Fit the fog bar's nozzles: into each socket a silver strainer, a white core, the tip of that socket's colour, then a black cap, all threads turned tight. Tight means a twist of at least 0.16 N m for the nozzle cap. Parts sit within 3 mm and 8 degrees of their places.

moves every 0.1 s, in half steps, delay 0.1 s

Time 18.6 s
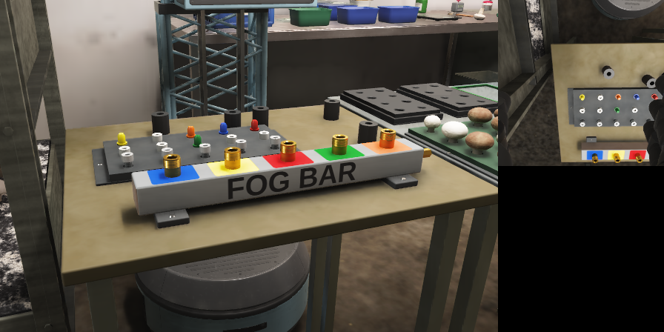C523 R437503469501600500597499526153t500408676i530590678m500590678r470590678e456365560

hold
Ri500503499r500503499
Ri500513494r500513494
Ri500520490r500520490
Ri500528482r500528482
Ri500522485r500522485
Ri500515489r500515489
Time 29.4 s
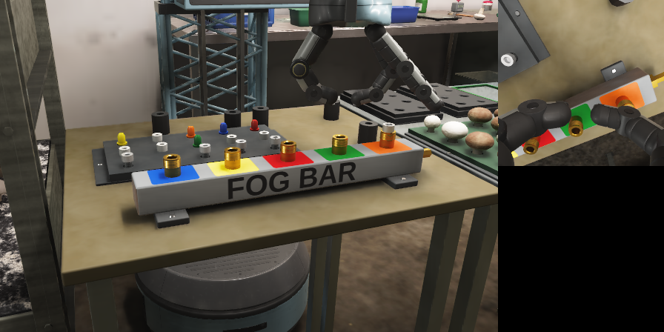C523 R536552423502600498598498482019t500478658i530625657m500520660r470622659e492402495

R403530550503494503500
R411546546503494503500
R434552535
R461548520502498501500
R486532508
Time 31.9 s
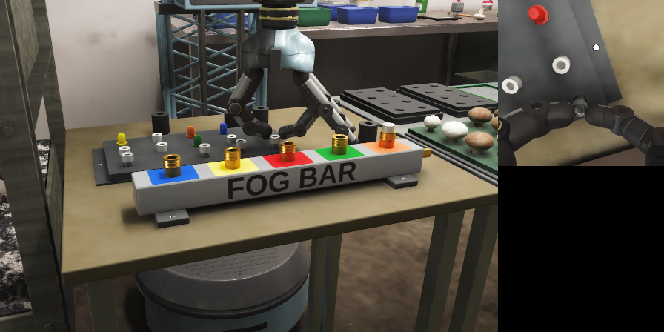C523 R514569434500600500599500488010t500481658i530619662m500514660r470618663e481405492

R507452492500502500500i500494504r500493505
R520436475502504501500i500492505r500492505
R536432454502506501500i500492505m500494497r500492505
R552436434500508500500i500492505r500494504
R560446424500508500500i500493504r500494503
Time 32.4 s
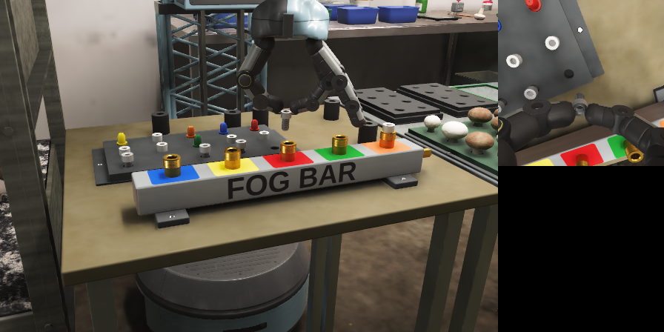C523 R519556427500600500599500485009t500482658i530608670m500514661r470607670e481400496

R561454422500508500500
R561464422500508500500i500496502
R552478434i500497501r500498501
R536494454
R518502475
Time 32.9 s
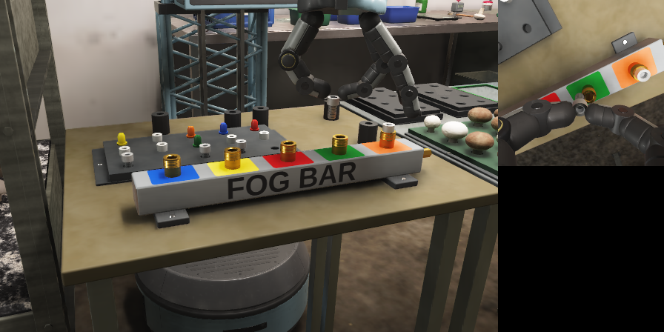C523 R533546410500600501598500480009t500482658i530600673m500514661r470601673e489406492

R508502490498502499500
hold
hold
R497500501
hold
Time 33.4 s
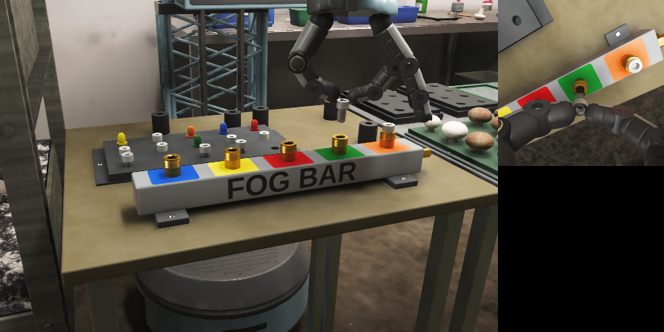C523 R535547407500600500598500479009t500482658i530600673m500514661r470600674e491408490

hold
R500508500498500499500
R501516498497500497500
R500522500
R500522500
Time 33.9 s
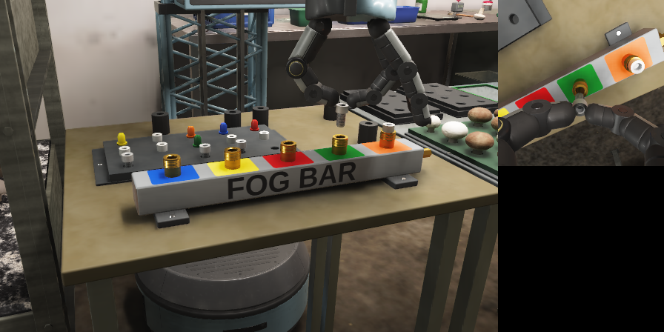C523 R535549407501600499598498479009t500482658i530600673m500514661r470600674e490409490

R502522501498500499500
R502520501
R499520502
R497522501
R500520500
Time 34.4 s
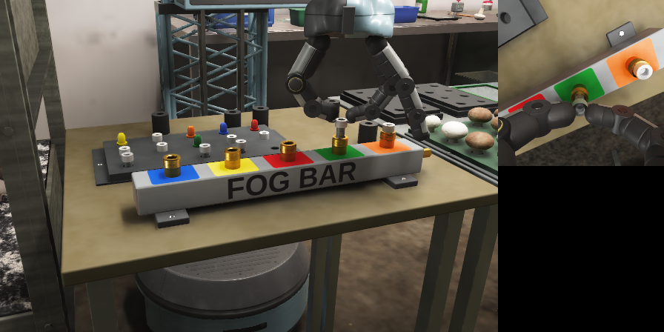C523 R535554407502600498598498479009t500482658i530600673m500514661r470600674e491411488

R500516500t500503499m500495498
R500510500t500501499m500498499
Rt500499500m500501500
hold
Rt500498500m500502500
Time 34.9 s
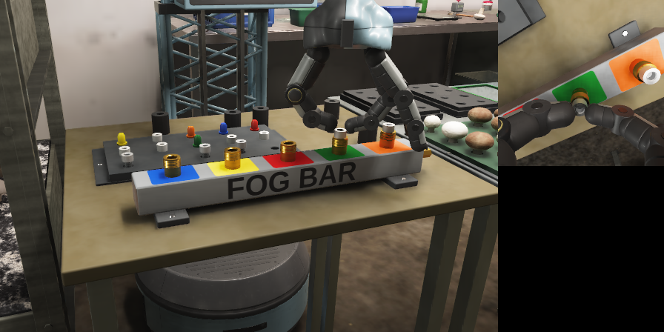C523 R535557407502600498598498479010t500482658i530600673m500514661r470600674e491413487

Rt500497500i500508496m500504500r500508496
Rt500496500i500514492m500505500r500515491
Ri500516490m500504499r500516490
Ri500515490r500514490
Ri500512491r500511491
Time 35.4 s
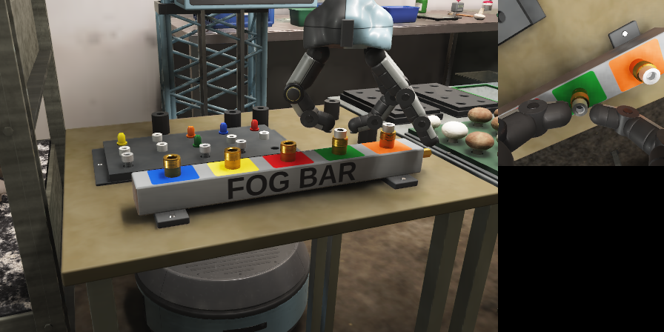C523 R535557407502600498598498479018t500478658i530614666m500519660r470615665e491413487

R497494501i500508493
R495480502r500505496
R478470513500498500500i500504496
R450470533i500503497
R420480549502496501500i500503497
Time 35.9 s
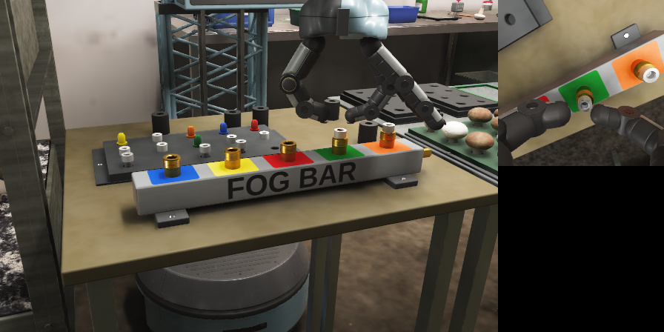C523 R532553409502600498598498480020t500477658i530620661m500520660r470625657e490410488

R407494557i500503497
R406508559504496501500t500501500i500503497
R408518558503496503500i500506494
R412530553503496503500
R423546548502496501500
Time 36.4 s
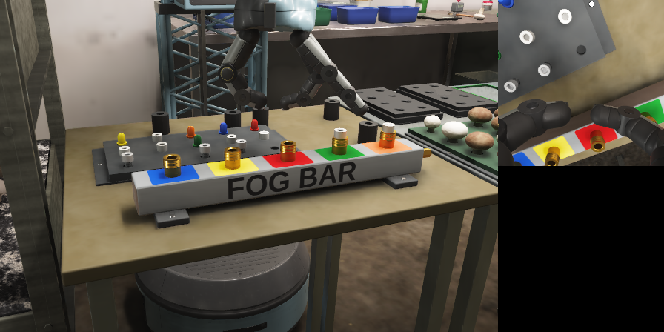C523 R509554423501600499599499483019t500478658i530618663m500520660r470625657e478401496

R442554536502496501500
R469548521
R491530507
R499514502
hold
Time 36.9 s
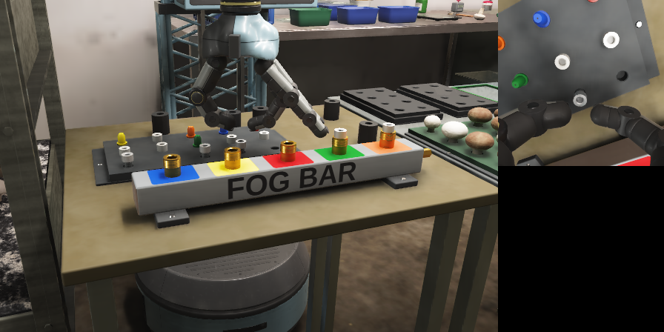C523 R499565429500600500599500485019t500478658i530619662m500520660r470625657e472403495

hold
hold
R500506500
R500512500
R500518500
R502520501
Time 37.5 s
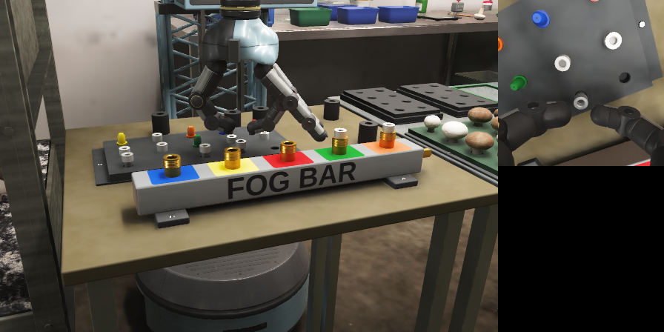C523 R499566429500600500599500485019t500478658i530619662m500520660r470625657e472404494

R500518500
R500512500t500502500m500498500
R500506500t500505500m500495500
R500504500
R500502500t500504500m500495500
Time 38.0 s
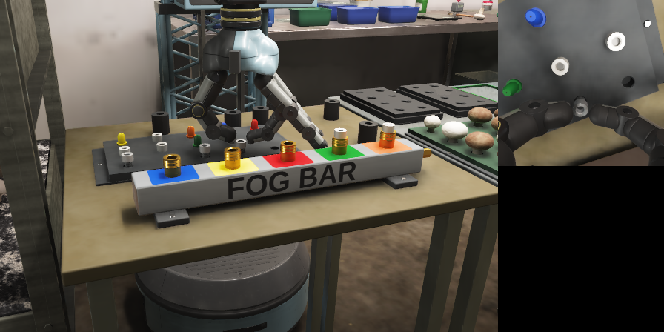C523 R499570429500600500599500485014t500480658i530619662m500517660r470625657e473406492

Rt500504500m500495500
Rt500499500m500499500
Rt500501498i500504496m500497498r500498501
Ri500500499m500495497r500494505
R500496500t500502498i500497503r500493506
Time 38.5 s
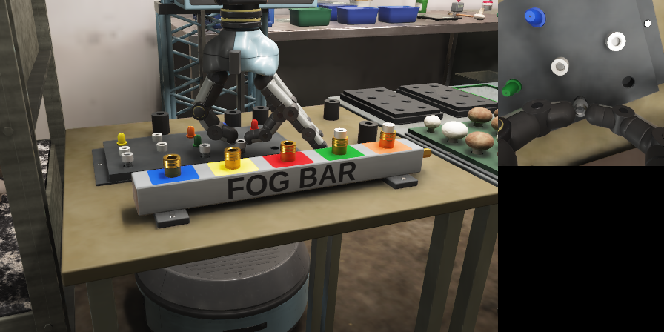C523 R499570429500600500599500485010t500482658i530618662m500515660r470623658e473406492

R500486500t500504498i500496503m500495498r500492506
R501468498i500497502r500492506
R502446494i500497502r500492506
R512430479500502500500i500495503r500492505
R525422456500504500500i500495503r500492505
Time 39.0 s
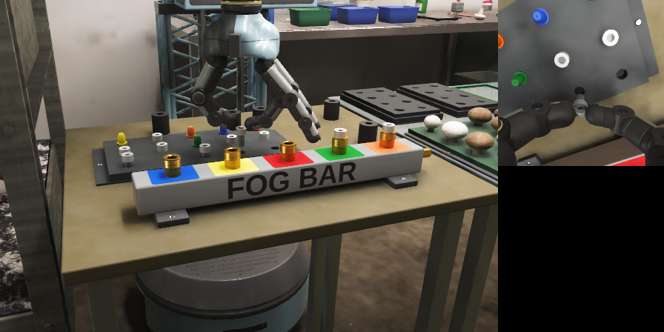C523 R500562428500600500599500485010t500482658i530612667m500515660r470612667e472403495

R539428433500506500500i500495503r500493504
R547440419502506501500i500494503r500493504
R549458414502506501500e521530472
R549474412i500495503r500496502e524540464
R543488424498504499500i500496502e523540466
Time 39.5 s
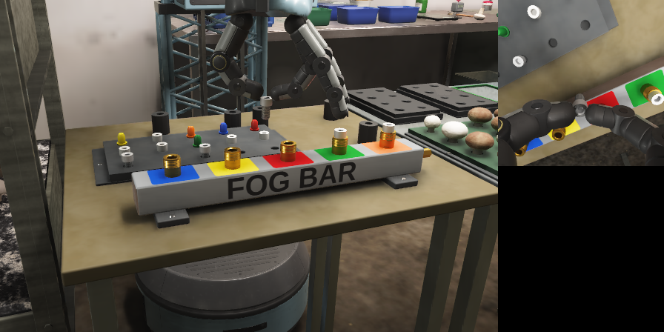C523 R510547411500600501598500480010t500482658i530604672m500515660r470602673e476403495

R532500448e520534473
R517506472e513522483
R506504489e505508493
R501500496e501502498
hold
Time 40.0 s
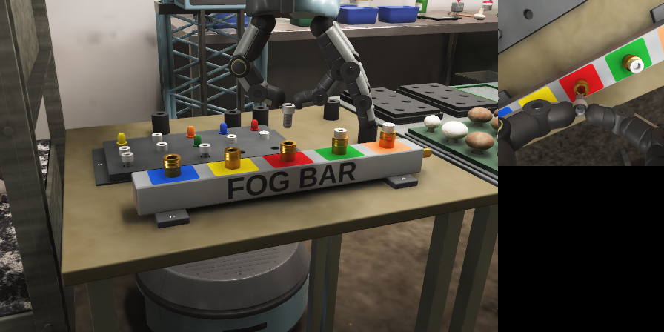C523 R516547401500600500598500479010t500482658i530600674m500515660r470600674e480410489

hold
R500508500498500499500
R502516501497500497500
R502522501
R500522500499500497500
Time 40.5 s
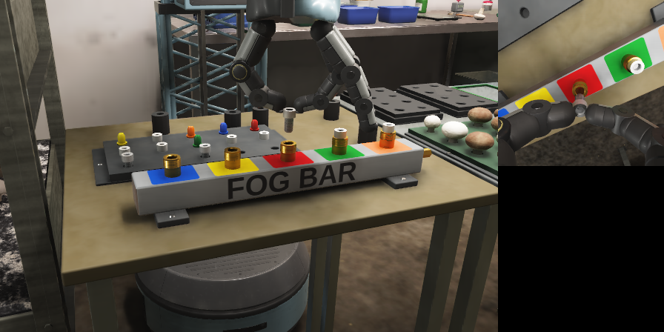C523 R516549401501600499598498479010t500482658i530600674m500515660r470600674e480410489

R500522500
R499520502
R500520500
R500520500
R500520500
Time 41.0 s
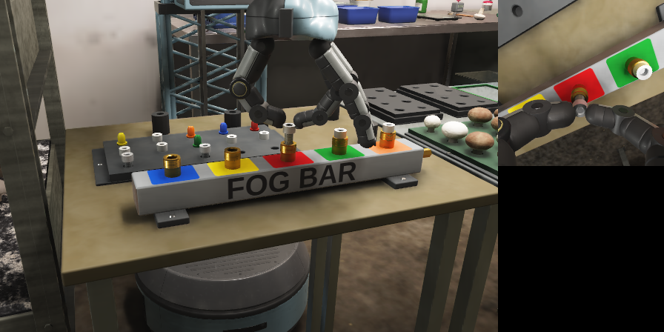C523 R516554401502600499598498479010t500482658i530600674m500515660r470600674e480413487

R500516500t500502499m500496498
R499510502t500501499m500498499
R500504500t500499500m500501500
hold
R500500500t500498500m500502500
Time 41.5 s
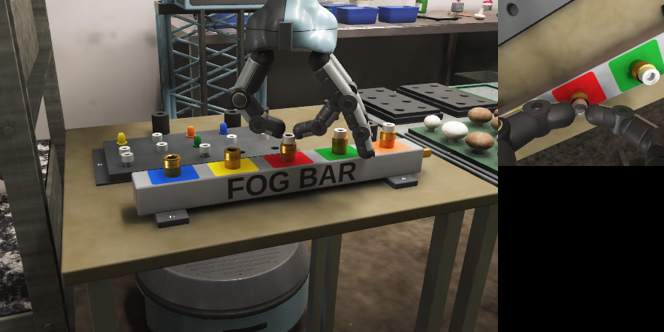C523 R516557401502600499598498479010t500482658i530600674m500515660r470600674e480415485

Rt500497500i500508496m500504500r500508496
Rt500496500i500515491m500505500r500515491
Rt500497500i500516490r500518488
Ri500515489m500502500r500515489
R499494502i500511491r500511492
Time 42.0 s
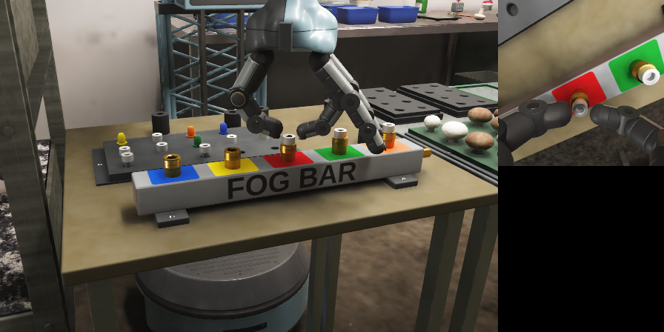C523 R516557401502600499598498479019t500478658i530614665m500520660r470615665e480415485

R497482501i500508494r500507494
R483474513
R458478534500498500500i500502498r500502498
R434490552
R423502559502496501500
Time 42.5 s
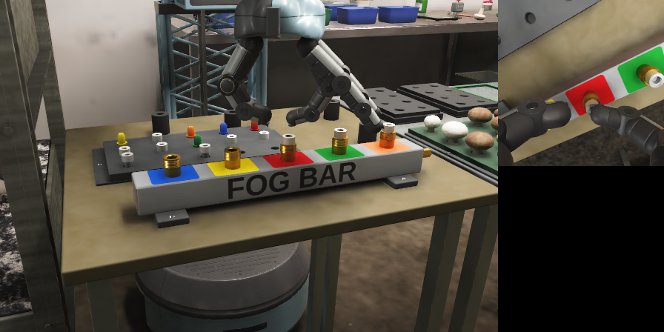C523 R511553405502600498598498480019t500477658i530624658m500520660r470624657e477411489

R420514562503496503500i500501499
R420524562503496503500
R423530559501496503500
R429538553
R447540540502498501500
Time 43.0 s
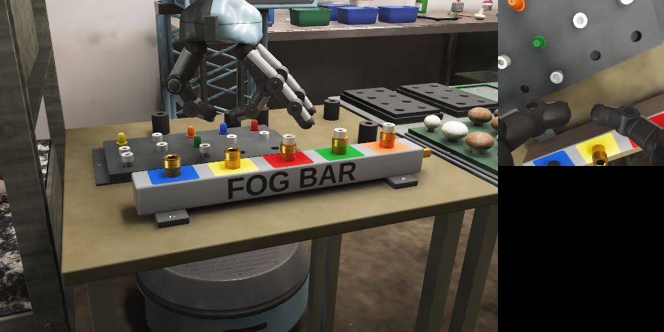C523 R491558420500600499598500483019t500477658i530624657m500520660r470624657e467404495

R470536525
R488524510
R497510503
hold
hold
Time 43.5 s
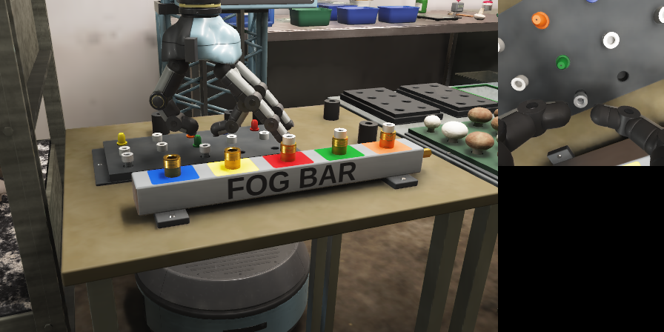C523 R485565425500600500599500483020t500477658i530624657m500520660r470624657e464405495

R500500500
hold
R500506500
R501512498
R501518498
R501520498
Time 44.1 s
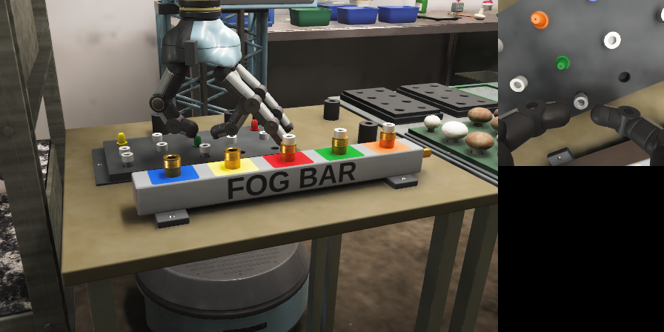C523 R485566424500600500599500483020t500477658i530624657m500520660r470624657e464406494

R500518500
R502514501t500502500m500498500
Rt500505500m500495500
R500502500m500495500
Rt500505500m500495500
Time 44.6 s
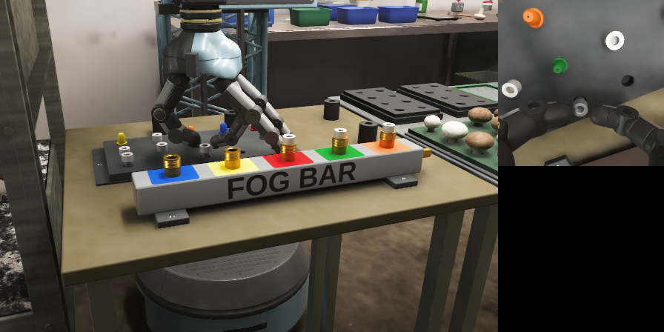C523 R485570424500600500599500483015t500480658i530624657m500517660r470624657e464408492

R500502500t500504500m500495500
Rm500495500
Rt500500499i500499501m500497498r500499501
Rt500502498i500495504m500495497r500494505
R499496502t500502497i500493506r500493506
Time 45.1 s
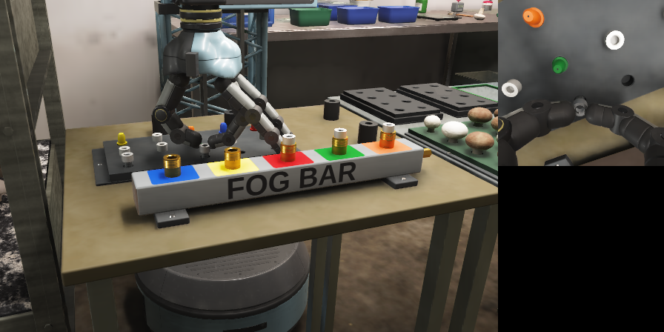C523 R485570424500600500599500483009t500482659i530624657m500514661r470624657e464408492

R499486502t500504498i500492506m500494498r500492506
R501466498i500492506r500492506
R503444491t500504498i500492506r500492506
R509424476i500492505r500492505
R517416453i500492505r500492505
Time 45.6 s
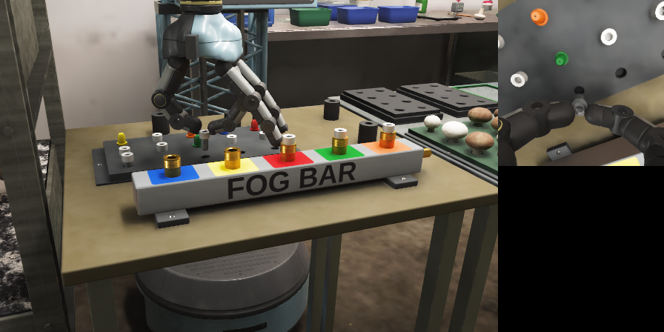C523 R486562423500600500599500483009t500481658i530613666m500514661r470612667e464405495

R527422431502502501500i500492505r500492505
R534434414r500493504
R537452405i500495503r500494504e515530469
R538470401500502500500i500495503m500494497e518546458
R532494418e520550458
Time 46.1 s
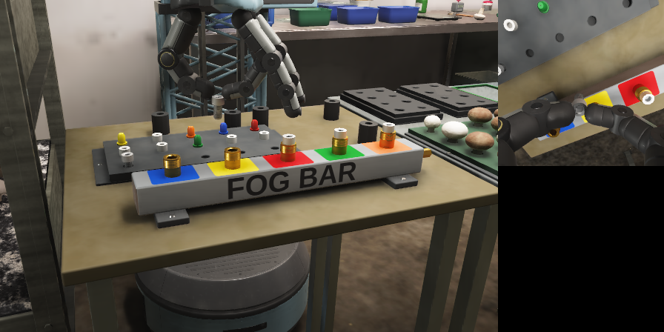C523 R493545404500600501598500482009t500481658i530603672m500514661r470602673e467405495

R522514446e515540469
R509520476497500501500e509524482
R501510492
hold
hold
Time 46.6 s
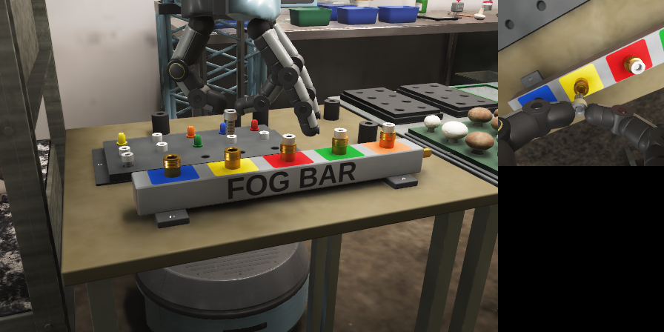C523 R497547394499600501598501482009t500481658i530600674m500514661r470601674e470413487

hold
R500508500500500496500
R502516501500500494500
R500524500500500494500
R503522499
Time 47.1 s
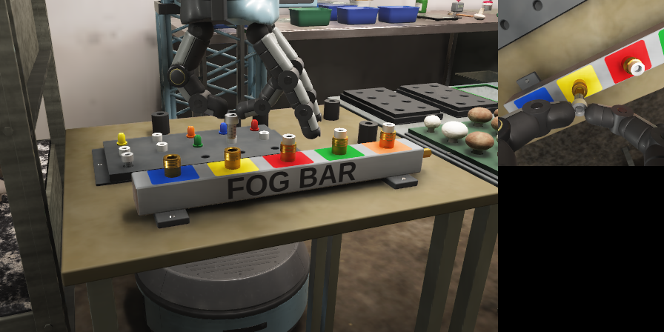C523 R497549394502600500598498482009t500481658i530600674m500514661r470601674e469414487

R503520499
R502520501
R500522500
R500522500
R500518500
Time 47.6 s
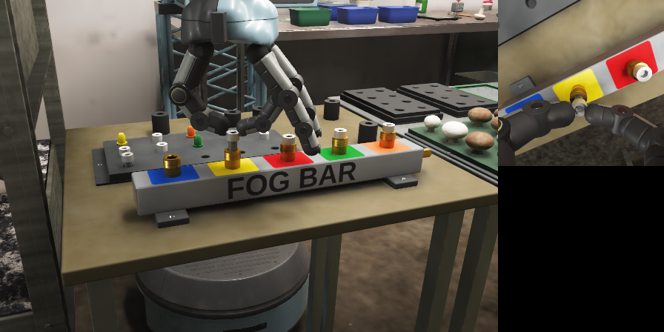C523 R498555394503600500598497482009t500482658i530600674m500514661r470600674e468417485

R499514502t500503498m500496497
R499510502t500501499m500499499
R500506500t500499500m500501500
hold
Rt500498500m500501500
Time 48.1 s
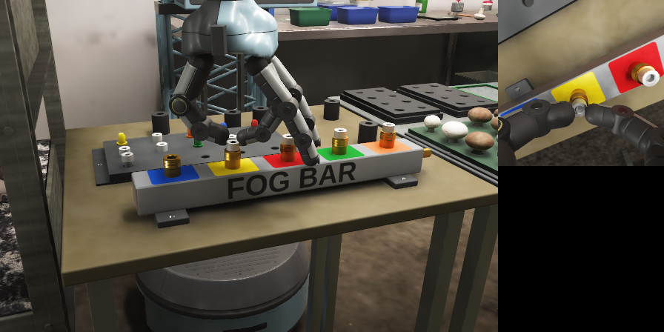C523 R497557394503600500598497482010t500481658i530600674m500514661r470600674e468419484

Rt500498500i500504498m500503500r500504498
Rt500495500i500514491m500506500r500514491
Rt500497500i500516490r500516490
Ri500516489r500517488
Ri500511492m500501499r500512491
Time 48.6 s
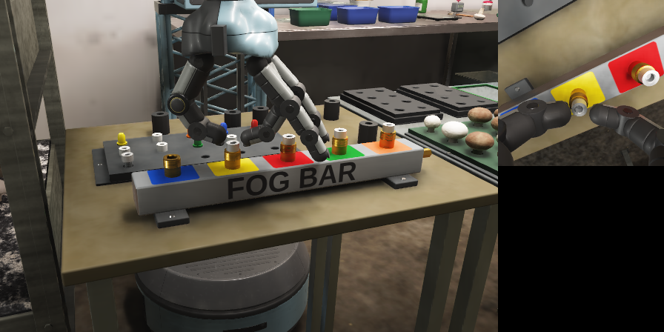C523 R497557394503600500598497482019t500477658i530613666m500520661r470614666e468419484

R497492501i500509493r500507494
R494478504r500505496
R474470514
R440472531500498500500t500501500
R409482545i500501499r500502498
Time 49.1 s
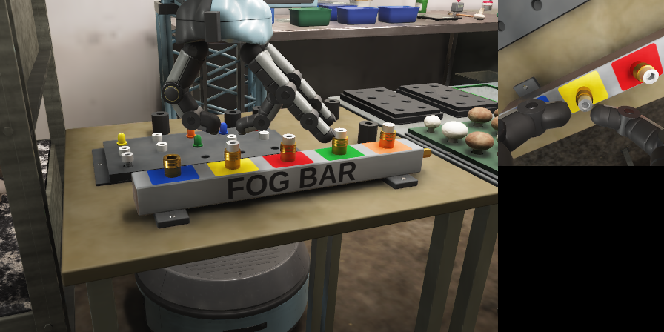C523 R494553396503600500598497482020t500477658i530624657m500520660r470623659e467416486

R396494551501498503500
R397506554501496503500
R400518553500496504500
R400530551
R409546545499498502500
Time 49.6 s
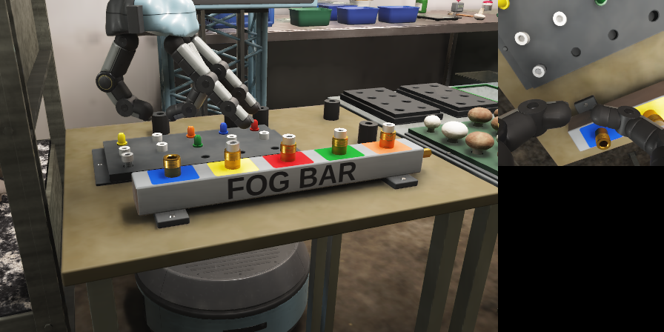C523 R469554409501600500599499485019t500478658i530625657m500520660r470623659e454408495

R433552533
R463548520
R486532508
R499516504501498503500
R500502500
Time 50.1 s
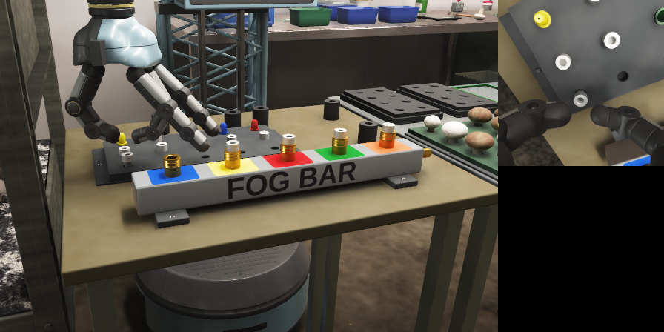C523 R456565415501600500599499485019t500478658i530625657m500520660r470623659e446411495

hold
hold
R501506498
R503512499
R503518499
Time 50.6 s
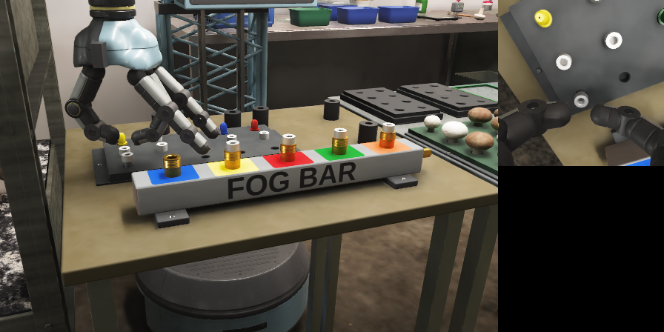C523 R456566415500600500599500486019t500478658i530625657m500520660r470623659e447412495

R502520501
R500518500
R500512500t500502500m500499500r500502498
R500506500t500505500m500495500
hold
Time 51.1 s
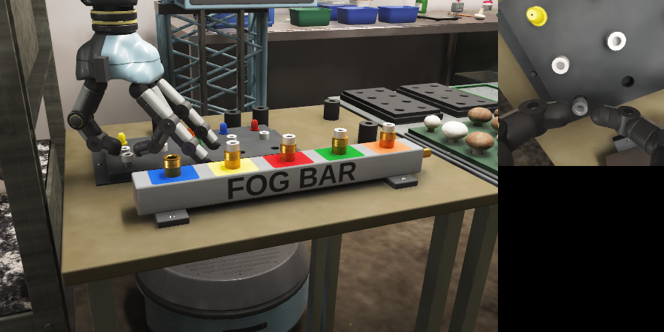C523 R457570415500600500599500486018t500479658i530625657m500520660r470623659e447414493

R500502500t500504500m500495500
Rt500504500m500495500
Rm500495500
Rt500500499i500499501m500498499r500502498
Rt500501498i500493506m500495497r500498502
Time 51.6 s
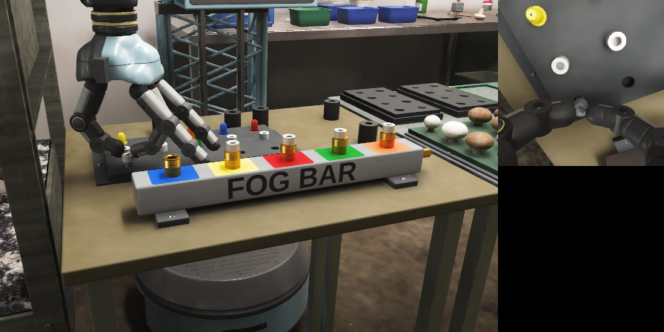C523 R457570415500600500599500486009t500483659i530625657m500515661r470622659e447415493

R500496500t500502497r500495504
R500486500t500504497i500493506m500494497r500493506
R503470497i500492506r500493505
R507450492500502500500t500504498i500492506r500496503
R520436475i500492506r500497502
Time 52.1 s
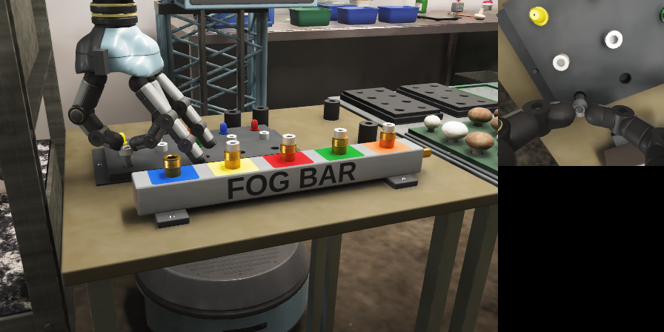C523 R457566414500600500599500486009t500482658i530615665m500514660r470613667e447413494

R536430454500502500500i500492505r500496503
R552436434500504500500
R560446424
R563456421500504500500i500496502r500501499
R562466423500504500500i500495502
